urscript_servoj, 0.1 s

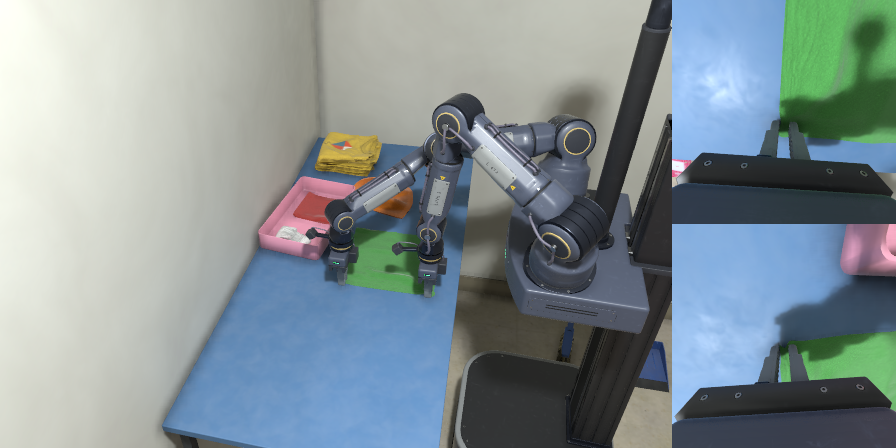R joints -17 100 22 27 -46 67 36, 607 82 13, 0 0 -100, 3 -100 0, 13. L joints -33 71 -22 112 20 9 5, 364 72 13, -3 -1 -100, 4 -100 0, 14. Torso joints 590. Base. Camera 246 1287 1159, 24 -76 -60, -96 -27 -3
servoj([-0.2885, 1.7414, 0.3885, 0.4662, -0.8053, 1.1714, 0.6316]) # right
rq_move(224) # right
servoj([-0.5741, 1.2317, -0.3815, 1.9558, 0.3556, 0.1556, 0.0948]) # left
rq_move(224) # left
set_torso([0.590])
set_base([0.000, 0.000, 0.0000])

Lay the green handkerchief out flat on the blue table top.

servoj([-0.2826, 1.7383, 0.3857, 0.4798, -0.8065, 1.1631, 0.6346]) # right
rq_move(231) # right
servoj([-0.5856, 1.2436, -0.3868, 1.9452, 0.3594, 0.1676, 0.1031]) # left
rq_move(231) # left
